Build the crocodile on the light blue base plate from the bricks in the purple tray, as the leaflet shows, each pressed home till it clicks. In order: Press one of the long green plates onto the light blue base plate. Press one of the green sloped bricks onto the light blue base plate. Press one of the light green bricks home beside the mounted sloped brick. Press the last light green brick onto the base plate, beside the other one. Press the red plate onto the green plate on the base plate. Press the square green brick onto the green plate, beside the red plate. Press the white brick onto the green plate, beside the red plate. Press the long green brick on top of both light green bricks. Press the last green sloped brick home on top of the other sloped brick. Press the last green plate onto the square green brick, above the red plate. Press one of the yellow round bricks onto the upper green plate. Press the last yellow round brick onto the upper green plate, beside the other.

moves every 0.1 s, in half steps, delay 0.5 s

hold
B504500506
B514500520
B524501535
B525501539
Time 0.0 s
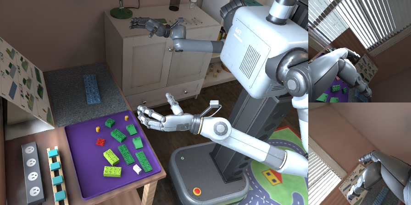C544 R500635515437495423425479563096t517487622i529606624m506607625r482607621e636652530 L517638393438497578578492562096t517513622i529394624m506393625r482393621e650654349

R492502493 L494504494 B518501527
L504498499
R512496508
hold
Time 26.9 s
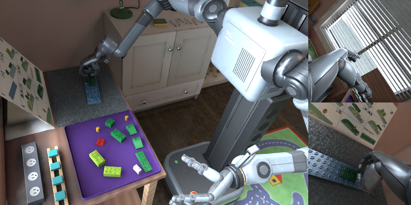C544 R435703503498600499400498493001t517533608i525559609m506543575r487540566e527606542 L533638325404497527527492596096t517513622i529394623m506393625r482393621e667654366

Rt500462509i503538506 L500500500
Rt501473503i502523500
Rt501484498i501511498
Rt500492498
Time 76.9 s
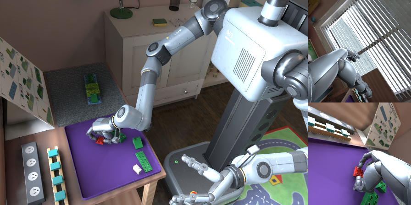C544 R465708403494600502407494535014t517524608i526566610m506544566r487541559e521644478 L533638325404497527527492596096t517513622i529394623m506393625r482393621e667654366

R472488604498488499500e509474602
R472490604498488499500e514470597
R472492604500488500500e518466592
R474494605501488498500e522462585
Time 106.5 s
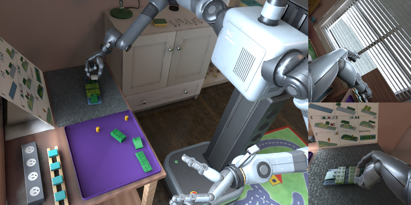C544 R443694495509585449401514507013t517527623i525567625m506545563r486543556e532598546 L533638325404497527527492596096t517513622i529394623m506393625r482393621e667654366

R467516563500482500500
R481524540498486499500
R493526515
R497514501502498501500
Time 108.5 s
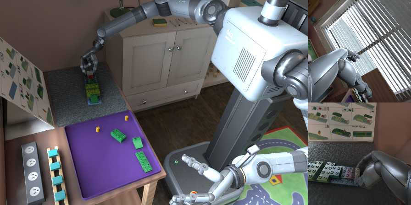C544 R434703512515586451401514494013t515527623i525567625m506545563r486543556e527614540 L533638325404497527527492596096t517513622i529394623m506393625r482393621e667654366

R503500497500506500500
R503504499
R500508500t508529490i498470487
R500512500
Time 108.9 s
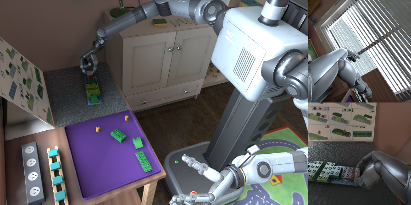C544 R434703512515586451401514494013t515527623i525567625m506545563r486543556e527614540 L533638325404497527527492596096t517513622i529394623m506393625r482393621e667654366

R502518501
R502522501
R502518501
R504518501501500498500
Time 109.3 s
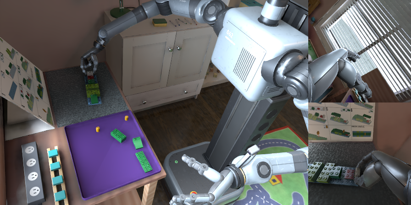C544 R434703512514586450401514496013t515527623i525567625m506545563r486543556e528613541 L533638325404497527527492596096t517513622i529394623m506393625r482393621e667654366

hold
hold
R502508501t503516496i499485495
R500500500500500500500t499500500i500499500
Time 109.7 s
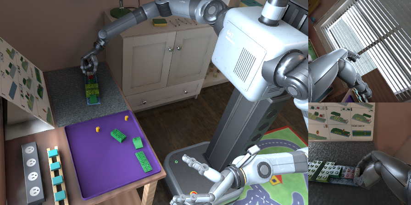C544 R434705512513586450401513496013t517526623i525566624m506545563r486543556e527615540 L534638325404497527527492596096t517513622i529394623m506393625r482393621e667654366

R501500498t500499500i500501500
Rt500499500i500502500
Rt501499500i500502500
Rt501498500i500502500
Rt501493500i501506500m500499504r500499504
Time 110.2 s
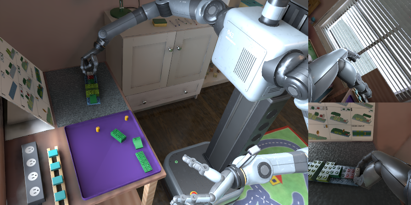C544 R434705512514586450401514496014t517526623i525567624m506545563r486543556e527614540 L534638325404497527527492596096t517513622i529394623m506393625r482393621e667654366

Rt500495500m500500506r500499505
Ri500503500m500500506r500500506
R500498500i500501500m500500506r500499506
R500484500m500500505r500499505
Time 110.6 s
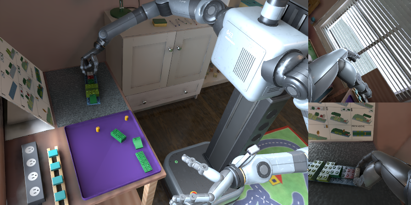C544 R435705512513586450401513496017t517523624i526569625m506545563r486543556e528614541 L533638325404497527527492596096t517513622i529394623m506393625r482393621e667654366

R501468498m500499505
R511464474500494500500r500499502
R526470441502488501500
R537476420502484501500
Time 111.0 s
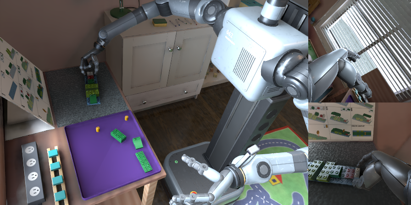C544 R434705512513586450401513496025t517518624i526575625m506544569r487542561e528614541 L533638325404497527527492596096t517513622i529394623m506393625r482393621e667654366

R543482409500484500500
R542486404500484500500
R542490404500484500500
R542492404500484500500
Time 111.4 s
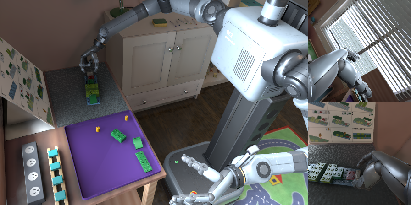C544 R436699508515586451401513493025t517518624i526575625m506543575r487540566e529608544 L533638325404497527527492596096t517513622i529394623m506393625r482393621e667654366

R544494405500482500500e487488489
R544494403500482500500
R542496404500484500500
R542500404500484500500
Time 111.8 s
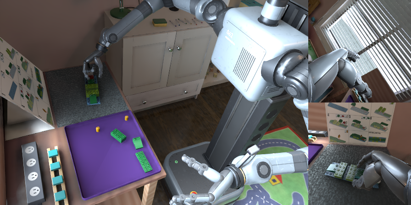C544 R444695491519586453402513483025t517518624i526575625m506543575r487540567e530603545 L533638325404497527527492596096t517513622i529394623m506393625r482393621e667654366

R542500404499484502500
R542500404499484502500
R544500405500484500500
R541502406500484500500
